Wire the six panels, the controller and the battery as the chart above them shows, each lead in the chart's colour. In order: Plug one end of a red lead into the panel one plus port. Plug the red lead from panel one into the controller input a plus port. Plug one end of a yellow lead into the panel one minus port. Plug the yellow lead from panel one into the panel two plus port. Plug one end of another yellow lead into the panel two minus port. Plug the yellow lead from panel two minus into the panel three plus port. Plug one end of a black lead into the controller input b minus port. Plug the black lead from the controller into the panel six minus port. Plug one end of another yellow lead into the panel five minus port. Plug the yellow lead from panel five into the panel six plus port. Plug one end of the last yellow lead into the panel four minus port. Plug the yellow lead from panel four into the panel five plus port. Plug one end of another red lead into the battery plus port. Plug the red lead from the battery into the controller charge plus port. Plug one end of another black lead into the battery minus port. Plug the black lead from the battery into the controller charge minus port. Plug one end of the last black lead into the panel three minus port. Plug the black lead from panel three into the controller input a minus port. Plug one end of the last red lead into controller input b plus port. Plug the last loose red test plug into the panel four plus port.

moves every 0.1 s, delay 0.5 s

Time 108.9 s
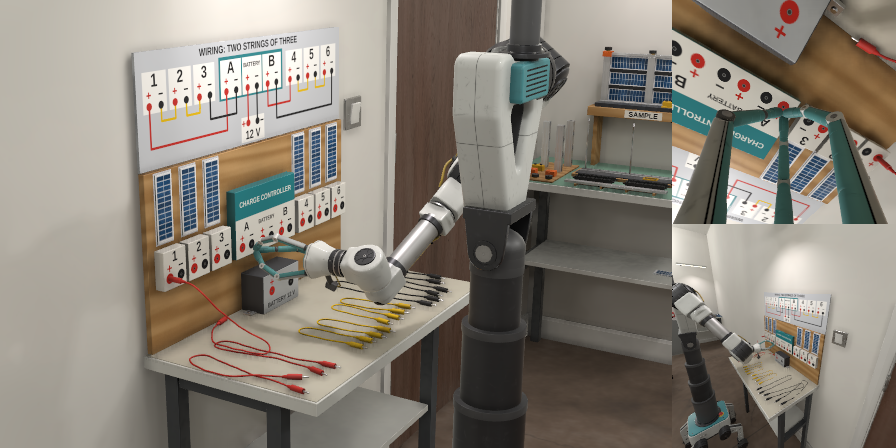C516 R454668779415504552448500415000t500492698i505502698m494503697e577625791

R498497501t500506497i492495497m507496497
R497497502t500506497
R497498502i492495497
R496498503
R495498503
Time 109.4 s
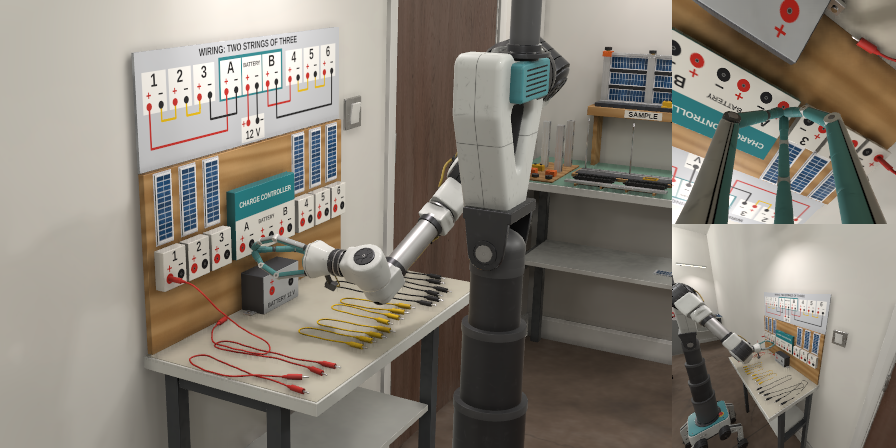C516 R453668779415504552448500415000t500494700i505503700m494503700e577625791

R495499503
R495499503
R495499503
R495498503i493496497
R495498503
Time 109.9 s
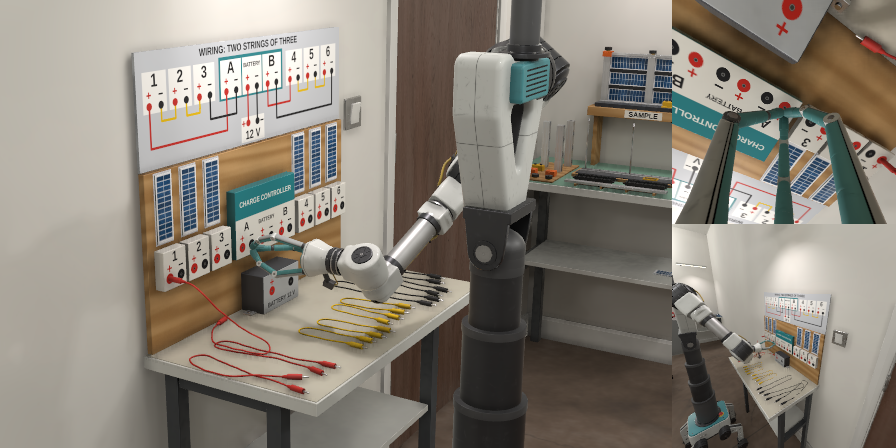C516 R452668780415504552448500415000t500495700i504503700m495503700e576625792

hold
hold
Rt500505498
hold
Rm506496497
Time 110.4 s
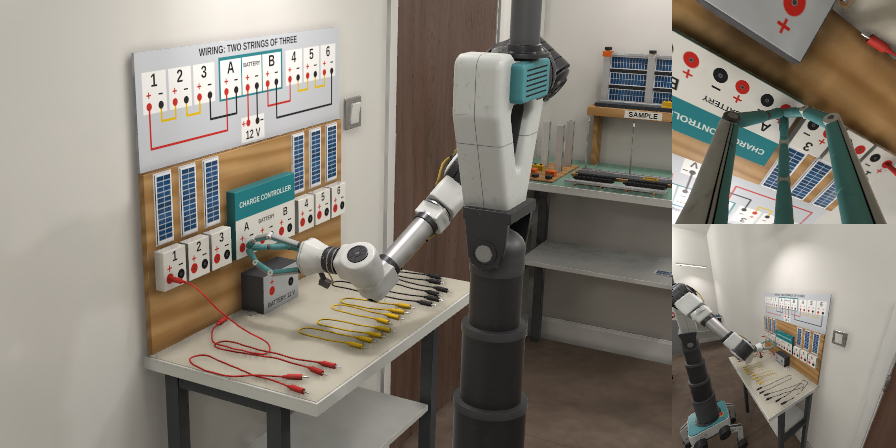C516 R450668782415504552448500415000t500495700i504503700m495503700e575624792

hold
Rt500503499i495497498m504497498
Rt500496499i502501499m498501499
Rt500489500i510506500m492505500
Rt500488500i512507500m490506500
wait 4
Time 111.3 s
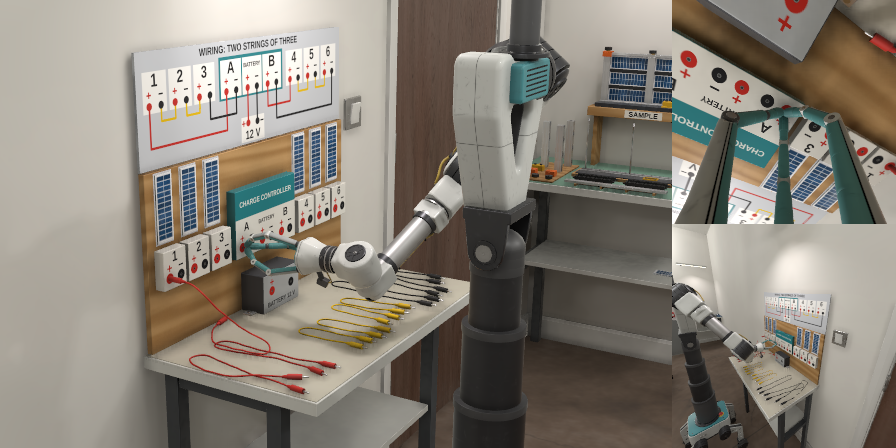C516 R449668783415504552448500415001t500492699i505503700m493503699e575624792

Ri499499499
R502498498
R505499495
R509501490e502500501
R511502487
R512500488
R510499491t500505500i497498500m504498500
Rt500505499i495497499m506497498
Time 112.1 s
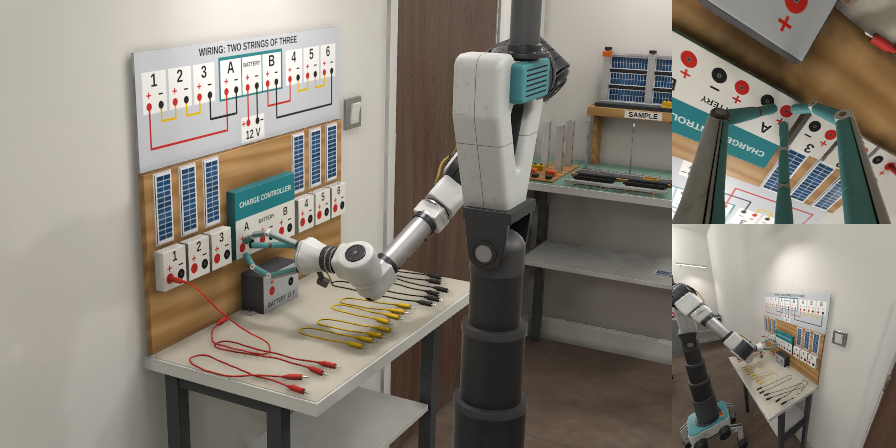C516 R449668783415504552448500415024t500481699i515509699m484509699e575624792

Rt500501500i499500500m502499500
Rt500503499i497498499m504498499
Rt500507498i492495497m508495497
R499499499t500499500i501500500m499500500
Rt500502499i497498499m504498499
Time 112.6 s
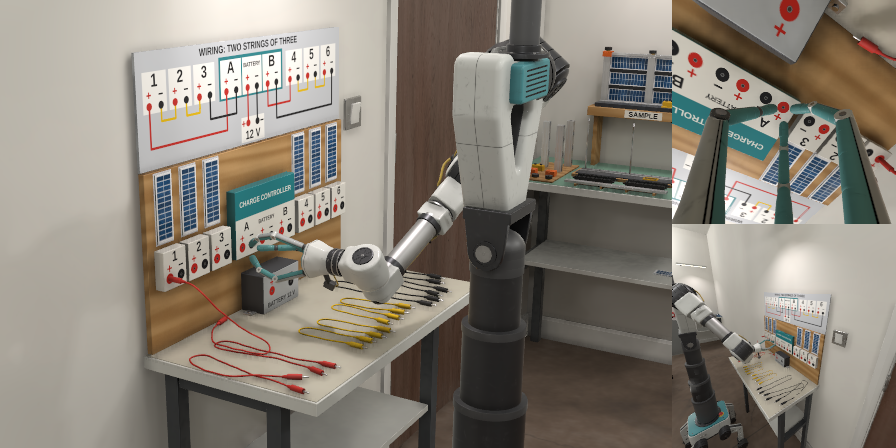C516 R453668779415504552448500415022t500482699i515509699m485509699e576625792

Rt500498502i503502503m497502503
Rt500502501i499500502m501500502
Rt500501502i499500502m501499502
Rt500504500i496498500m504498500
Rt500505500i496497500m505497500
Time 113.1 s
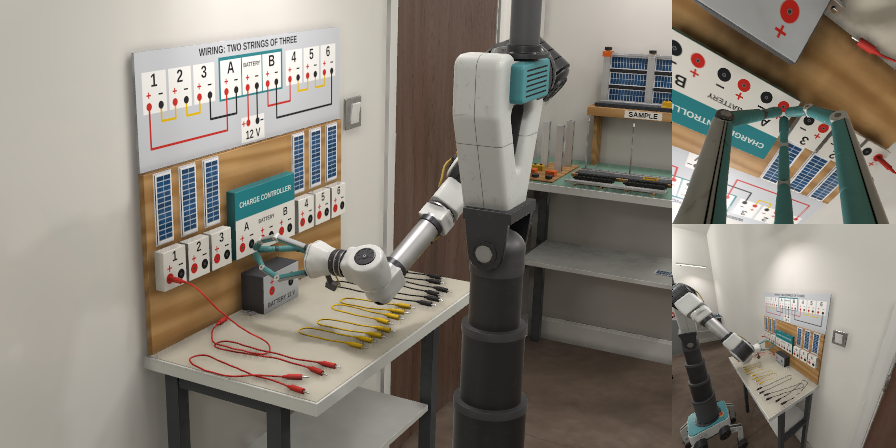C516 R454668779415504552448500415005t500490698i507504697m493504697e577625791

Rt500506500i496497500m505497500
Rt500505500i496497500
Rt500503499i496498498m505497498
R500498500t500506498i492496497m508495497
R499497500
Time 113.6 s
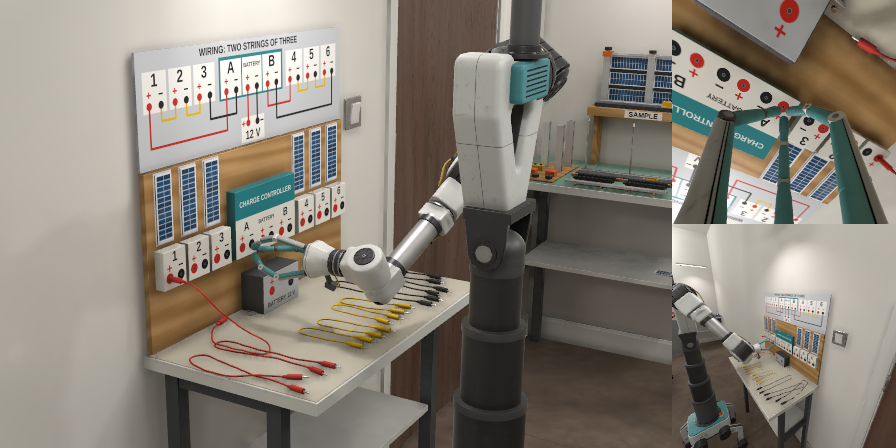C516 R453668779415504552448500415006t500490700i508505700m493504700e576625791

R498497501
R496497502
R495498503
R495498503
R495499503
R495499503
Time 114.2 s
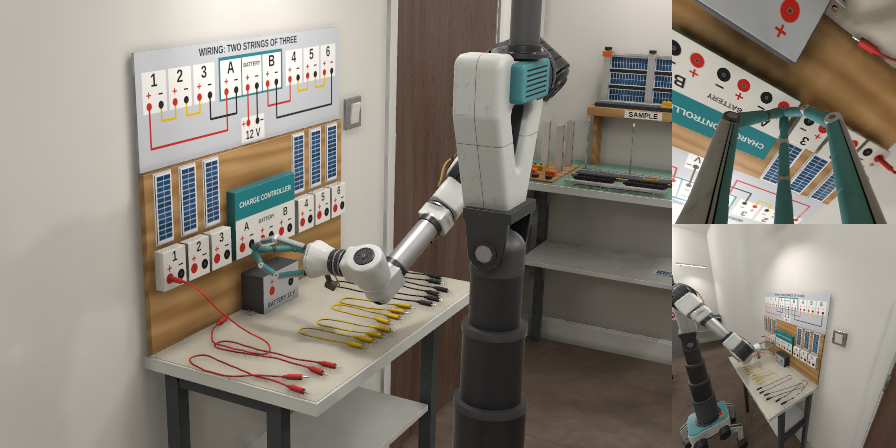C516 R453668779415504552448500415000t500494700i505503700m495503700e576625792

R495499503
R495498503
R495498503
R496498503
R498499501
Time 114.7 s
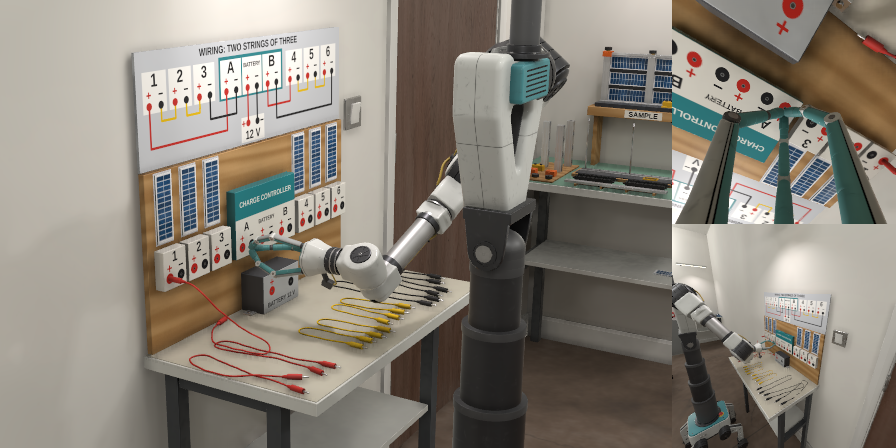C516 R451668781415504552448500415000t500494700i505503700m495503701e575624792

Rt500505498m508496497
hold
hold
Rt500503498i495497497m506497497
Rt500496499i501501499m499501498
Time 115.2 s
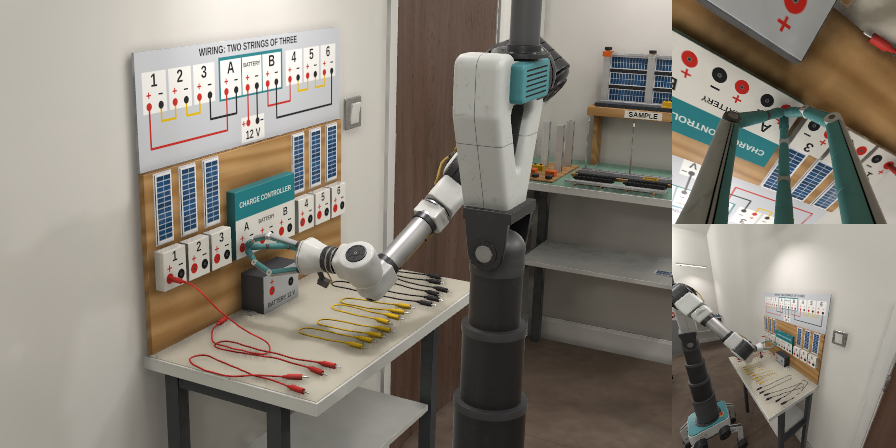C516 R449668783415504552448500415000t500494700i505503700m495503701e575624792

R500498499t500489500i508505500m491505499
Rt500488500i510506500m488507500
hold
Rt500497500m495503500
Rm499500500
hold
R501499498
R502499498
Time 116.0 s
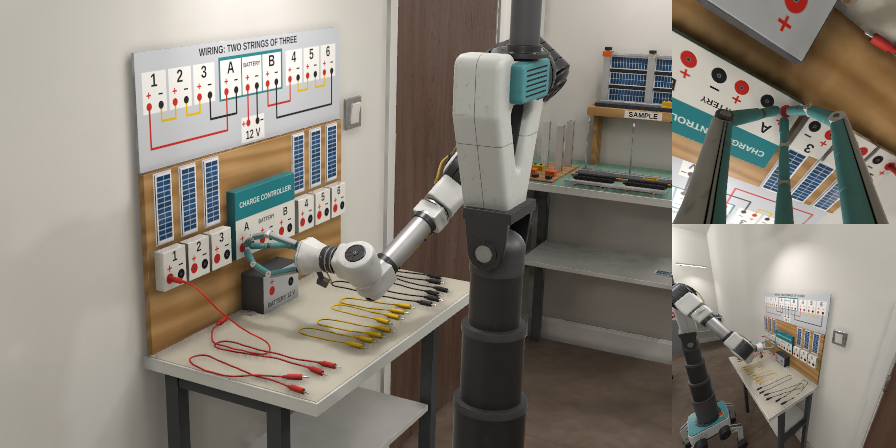C516 R449668783415504552448500415015t500485699i511507700m489507699e575624792

R505500494
R509501490
R511501487
R513500488
R510499491t500504500i497498500m504498500
Rt500504499i494497498m507496498
R503499497t500501500i499499500m502499500
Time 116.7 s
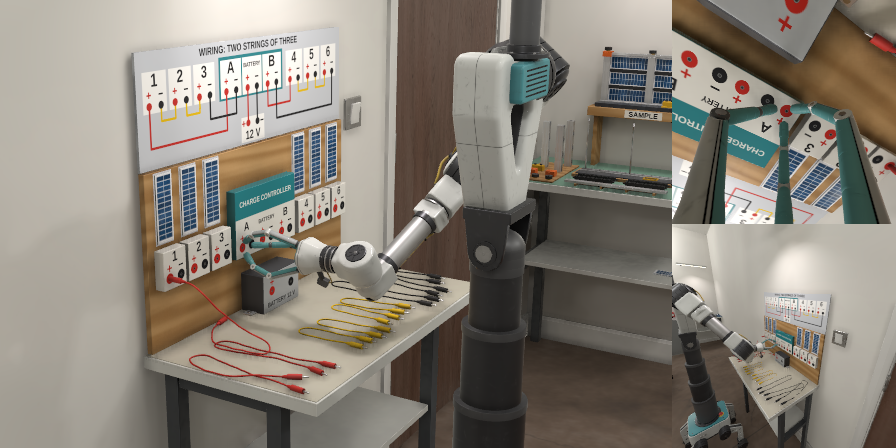C516 R449668783415504552448500415024t500482699i515509699m484509700e575624792

Rt500502499i497498499m504498499
R500499499t500507498i492495497m508495497
R499499500t500503501i498499501m501499501e498496503
Rt500502501i499499501m502499501
Rt500501501i500500502m500500502
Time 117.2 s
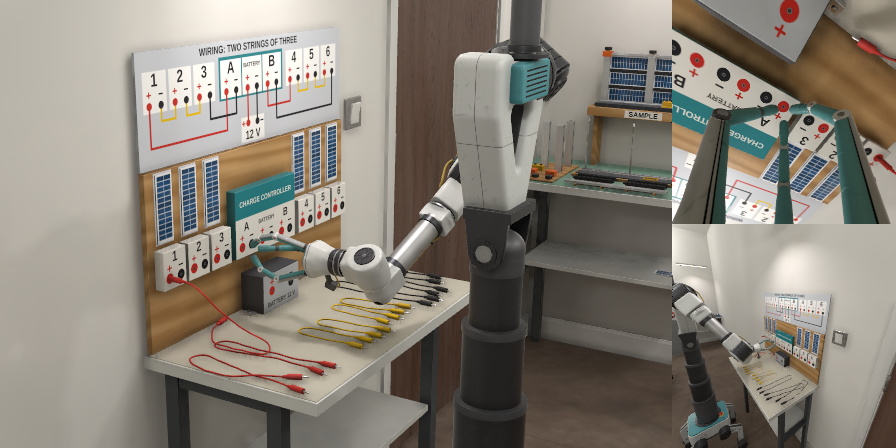C516 R454668779415504552448500415015t500485699i512507699m489506699e577625791

Rt500504500i497498500m504498500
Rt500504500i497498500m504498500
Rt500504500i497498500m504498500
Rt500504500i497498500
R500498499t500504500i496498500
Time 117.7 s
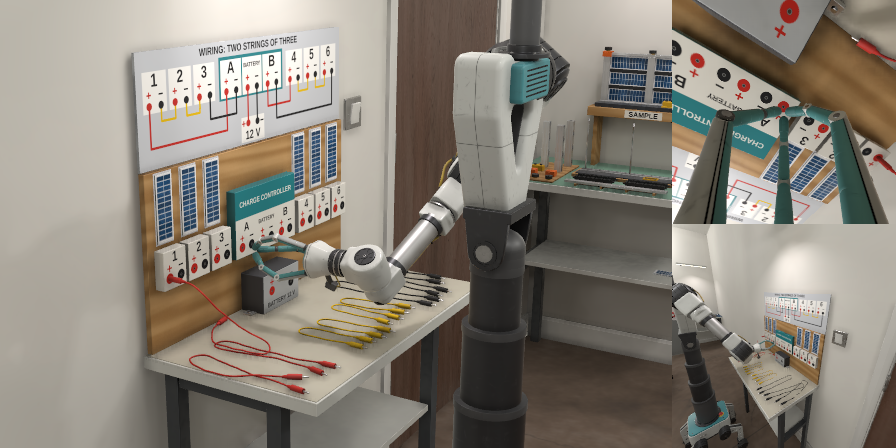C516 R454668779415504552448500415008t500489699i509505699m492505699e576625791

Rt500502499i497499499m503498498
R499497500t500505498i494497497m508495497
R497497501i494496497
R496497502
R495498503i494497498
R495499503
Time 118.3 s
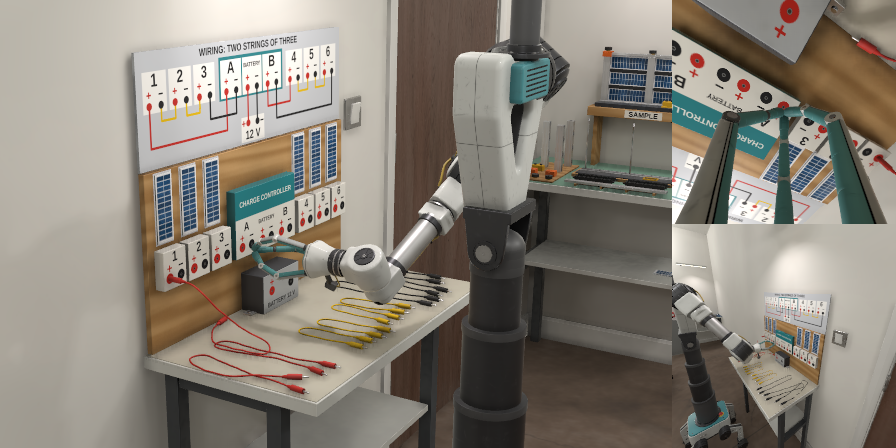C516 R454668779415504552448500415000t500494700i506503700m495503700e576625791

R495499503
R495498503
R495498503
R495498503
R495499503
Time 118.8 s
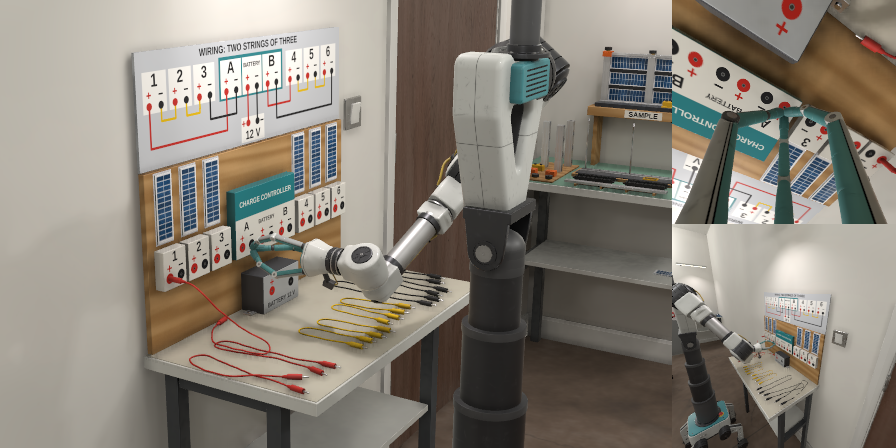C516 R452668780415504552448500415000t500494699i506503699m496502700e576624792

R496499503
hold
hold
hold
hold
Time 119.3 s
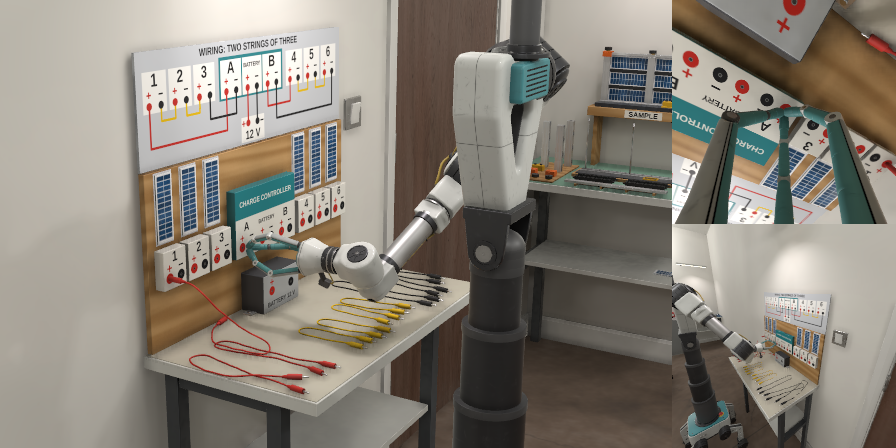C516 R450668782415504552448500415000t500494699i505503699m496502700e575624792

Rt500501499i498499498m502499498
Rt500493500i505503500m495503499
Rt500489500i509506500m489506500
Rt500489501i509506501
hold
Rt500498500
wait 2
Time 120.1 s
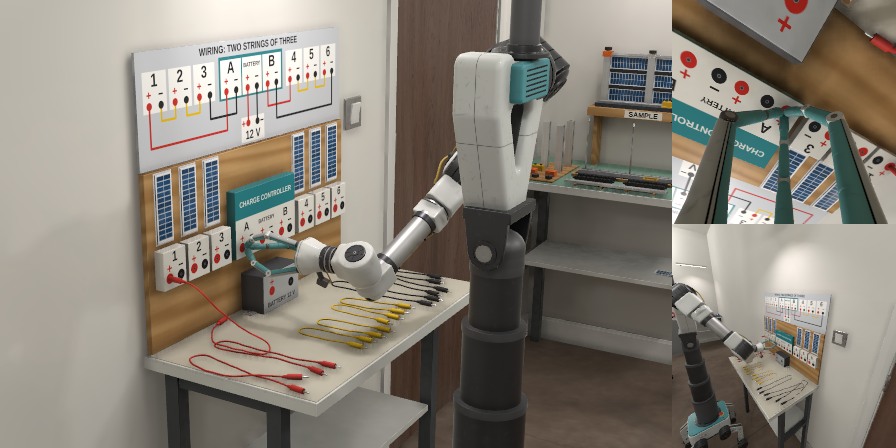C516 R449668783415504552448500415004t500490699i508504699m494504699e574624792

R501498498
R503498497
R507500492
R510501488
R512501487
R512499489t500503500i497498500m503498500
R509499493i496498499m504498499
Rt500508498i489494496m511494496
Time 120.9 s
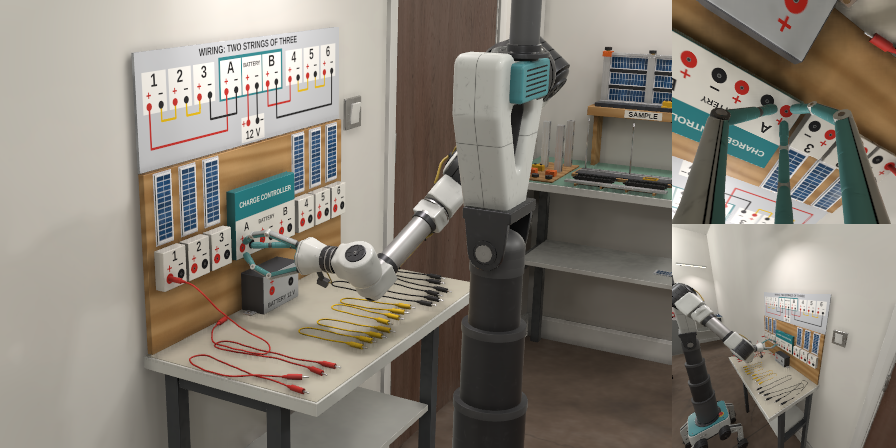C516 R449668783415504552448500415023t500482699i515509700m485509700e575624792

Rt500501499i498499499m502499499
Rt500505498i494496498m507496498
R499499499t500499501i503502502m497502502
Ri499500500m501500500
R499499500t500505499i493496498m507496498
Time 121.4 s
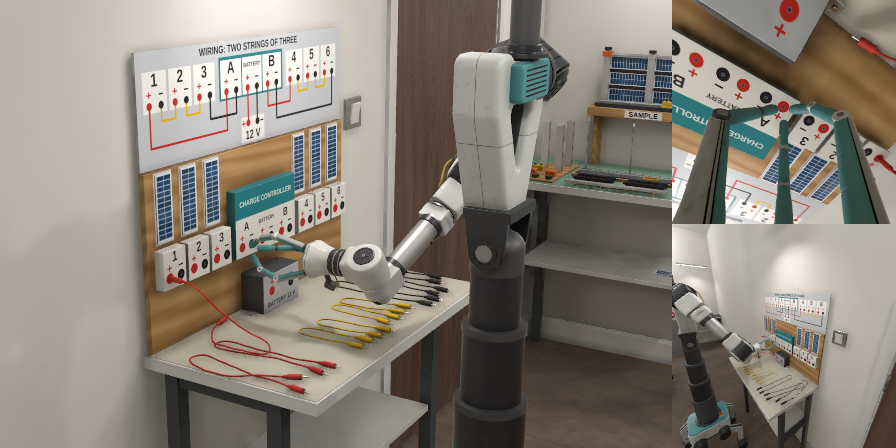C516 R454668779415504552448500415018t500484699i513508700m487507700e577625791

Rt500502501i498499501m502499501
Rt500503501i500499502m501499502
Rt500501502i499500502m501500502
R500498498t500504500i497498500m504498500
Rt500505500i496498500
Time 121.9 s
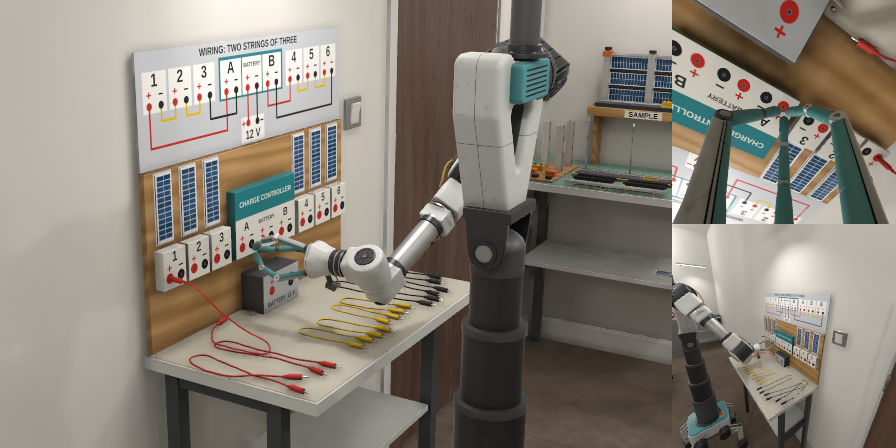C516 R454668779415504552448500415008t500487699i508505698m492505698e577625791

R500498499t500503499i497498499
R499498500t500505498i493497497m507496497
R498498501t500505498i493496497m508496497
R497497502
R496498502
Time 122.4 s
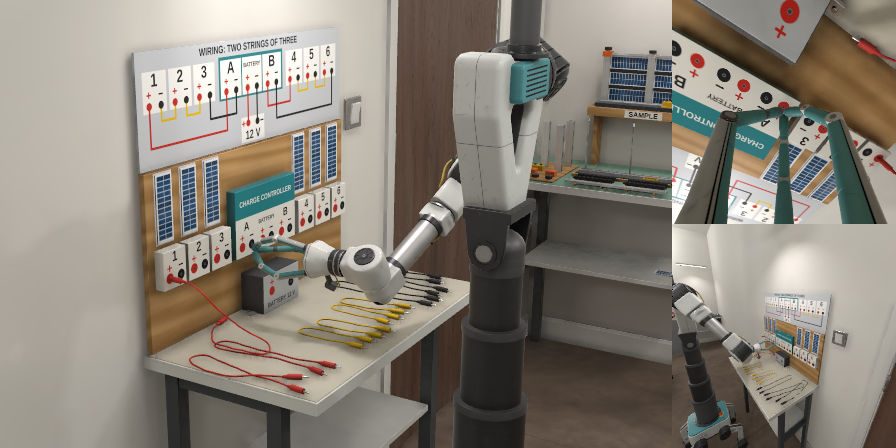C516 R454668779415504552448500415001t500492700i506503700m495503700e577625791

R496498502e497495504
R495499503
R495499503
R495498503
R495498503
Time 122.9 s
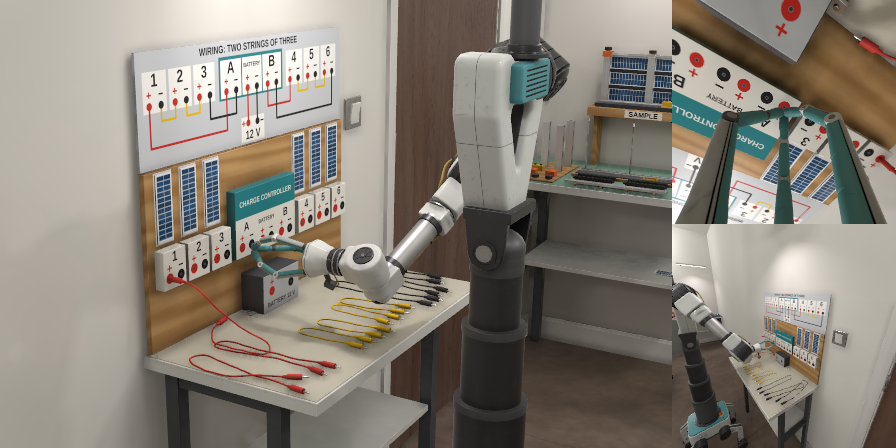C516 R453668780415504552448500415000t500494699i505503700m495503700e577625791

R495498503
R495499503
R497499502m507496497
hold
hold
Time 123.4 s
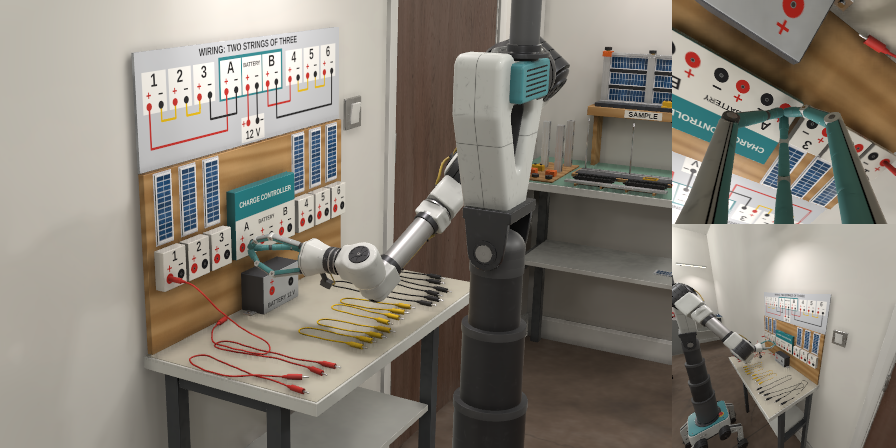C516 R451668781415504552448500415000t500494699i505503700m496503700e575624792

hold
R506491491499499498500t500503499i496498498m505497498
R511482481498499495500t500496500i503502499m497501499
R511474466494500489500t500488500i511506500m489506500
R507471454490501484500t500486500i513507500m486508500e497497502
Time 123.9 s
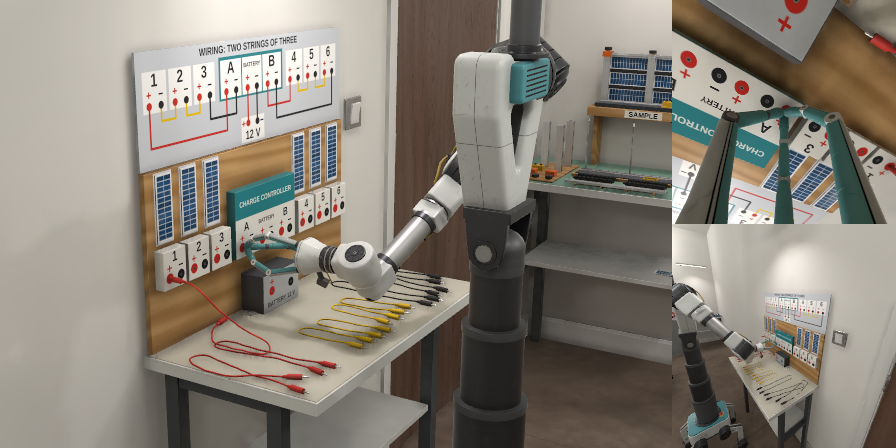C516 R449668783415504552448500415000t500494699i505503700m495502700e574624792

R499472446487500479500e483499497
R493475444485500476500i504503500m495503500e470500491
R487480443484500474500e459501484
R484483444484500473500e450499479
R481487445484499473500
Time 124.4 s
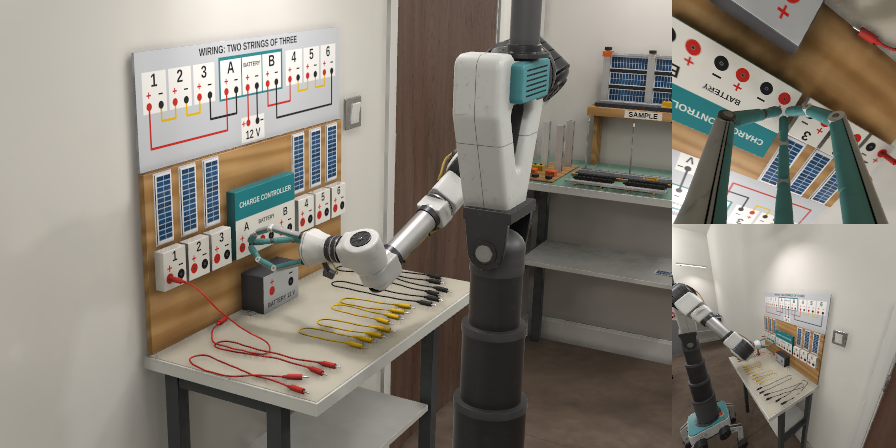C516 R452663776415513551448500414013t500486700i511506699m490506699e577623793

R478489447484499473500
R475491448483499472500
R473494450483500472500
R470496452483500472500
R467499455483500473500
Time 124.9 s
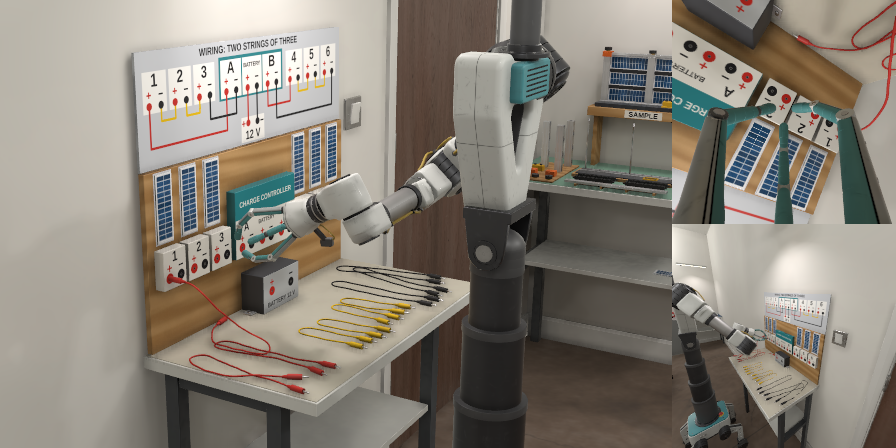C516 R448656753427553544448499415029t500479700i518510699m482510700e563623788

R466503461485500475500
R467506470487500479500
R473508482491500486500
R479509493494500492500
R486516499
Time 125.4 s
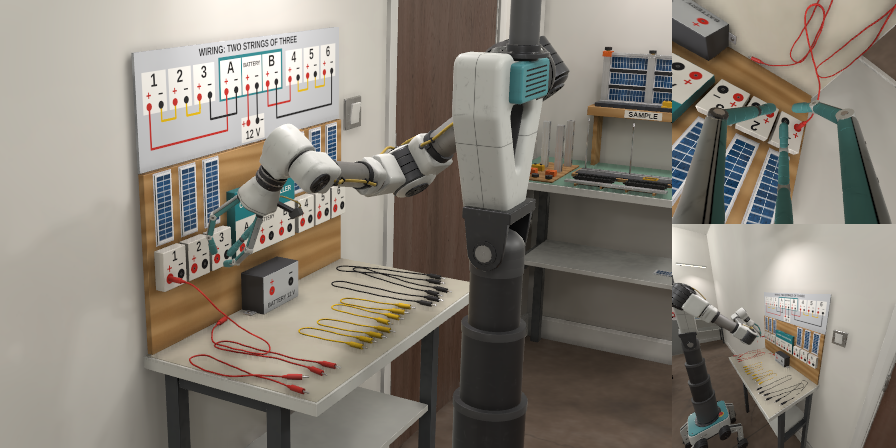C516 R439656731456586527448500415029t500479700i518510699m482510700e537620772

R491523503
R493529503
R495529503
R497521501
Rt500503500i498499500m503499500
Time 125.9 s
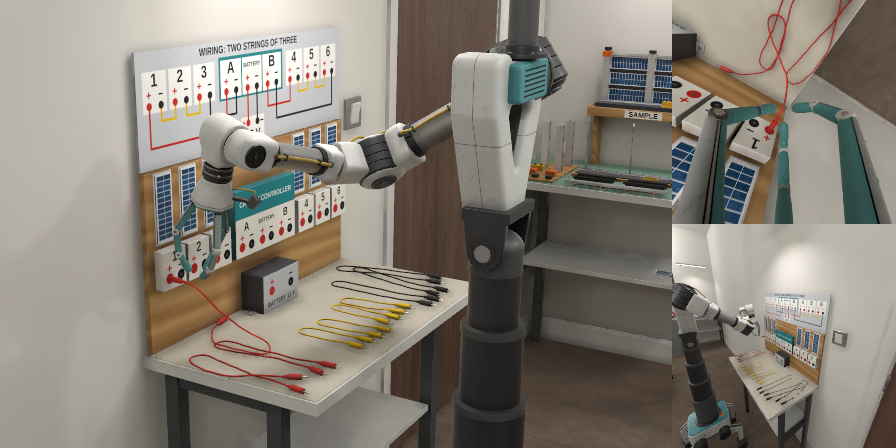C516 R427661720480597512448500415029t500479700i518510699m482510700e520611756

Rt500505500i496498500m505498500
Rt500505500
R500499499t500505500i496498500m505497500
Rt500505500i496497500m505497500
Rt500505500i496497500m505497500
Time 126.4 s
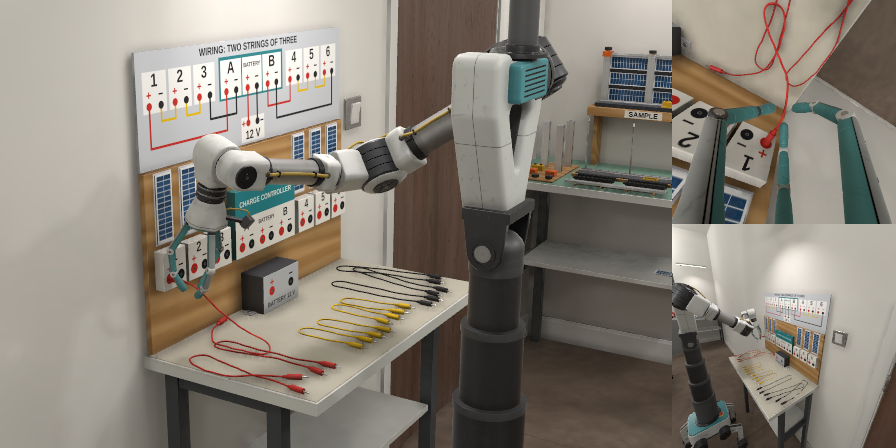C516 R425671722479597512448500415029t500479700i518510699m482510700e521613754

Rt500505500i496497500m505497500
Rt500505500i496498500m505497500
Rt500505500i496498500m505497500
Rt500505500i496498500m505497500
Rt500505500i496498500
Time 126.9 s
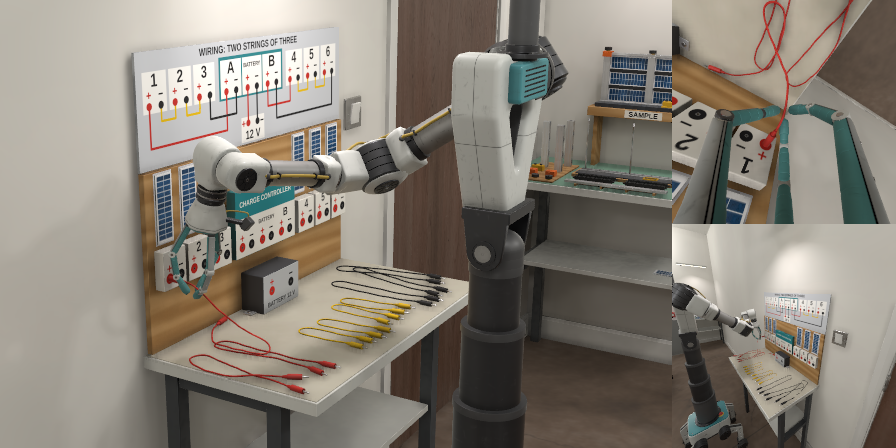C516 R425672722479597512448500415011t500488700i511506699m490506700e521613754

Ri496498500
Rt500504498i495497498m506496497
Rt500506497i493496497m508494496
Rt500509496i490494495m512492494
Rm512493495
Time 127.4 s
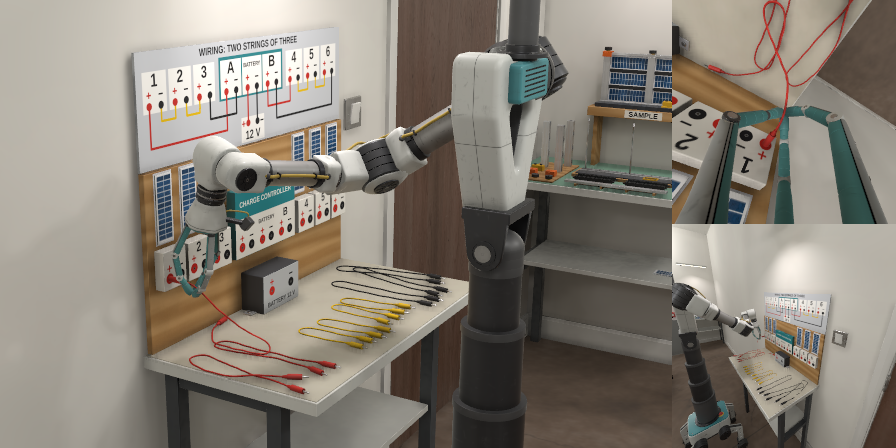C516 R425672722479597512448500415000t500494700i507504700m495503701e521613754

Rt500509497
hold
hold
R507501496500499499500t500508498i491495497m510493496
R514503493499499499500t500508497i491494496m511493495
R525506491499498498500m511492495
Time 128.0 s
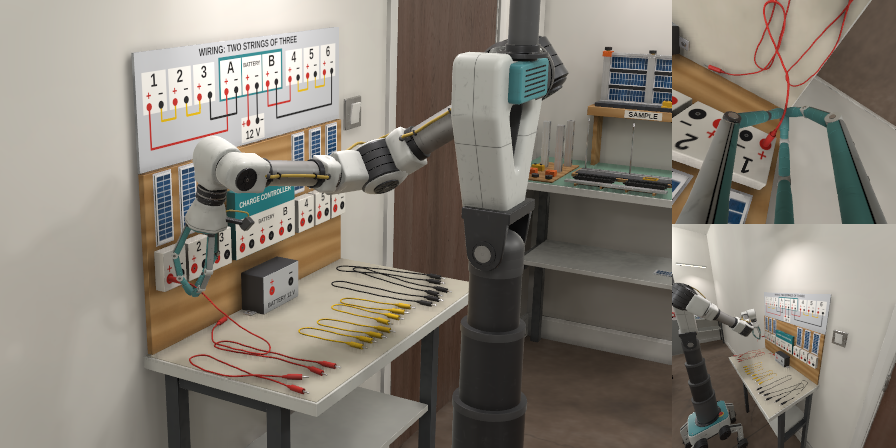C516 R425672722479597512448500415000t500495699i505503699m496503700e521613754

R532507490499497498500i490494496e516512513
R537509492499495497500
R538509494498494497500
R539509496498493497500
R540509497498493497500
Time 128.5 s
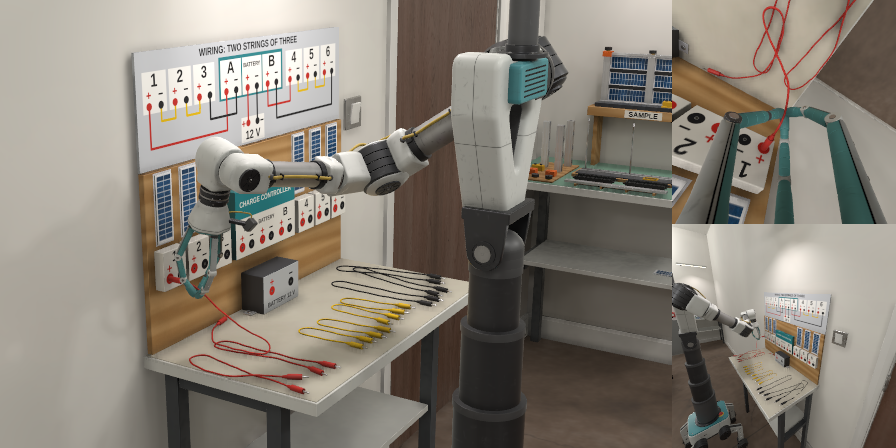C516 R427672721480597511449499414000t500496700i505503700m496503700e522614755

R540510499499492497500
R540510500499492497500
R539510501499492497500
R539510501499492497500
R538510502500491497500
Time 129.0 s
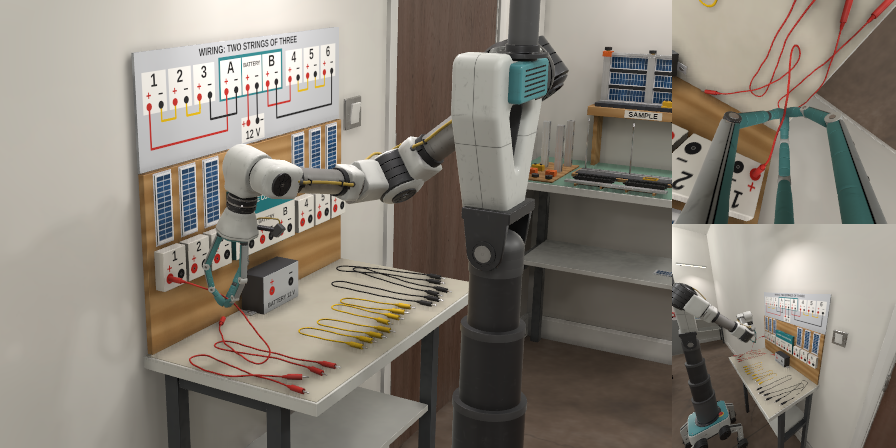C516 R443676718482598508456499410000t500496700i505503700m496503700e530620761

R538510502500491497500
R538510503500491497500
R539511503499491497500
R538511504499491497500
R538512504499491497500
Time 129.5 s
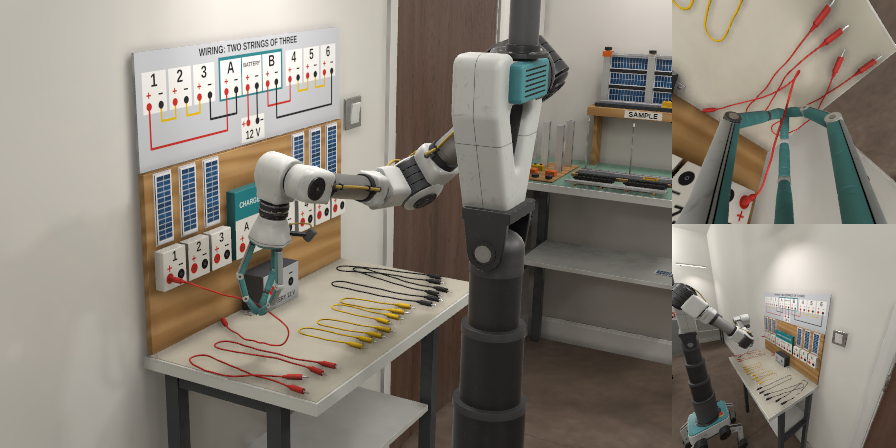C516 R462682719486599504468499405000t500496700i505503700m496503700e544626770

R537512504500491497500
R538512505500491497500
R538513505500491496500
R538515505500491496500
R539517505500490496500
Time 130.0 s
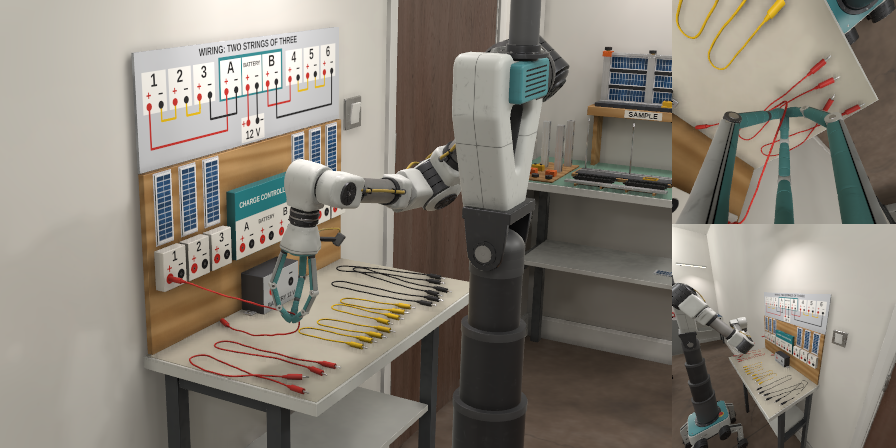C516 R477686720489599502480499402000t500496700i505503700m496503700e553628776

R537518505500491496500
R531517504500492496500
R524517504500494496500
R515515502500496496500
R509512500500497497500
